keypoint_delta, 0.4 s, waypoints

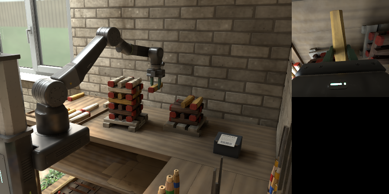R 67 415 1600, 0 100 0, 89 0 -45, 39. Base. Camera 625, 0 29 96, 100 -1 0

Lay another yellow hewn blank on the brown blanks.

R595493388512499493489499505 B500500500
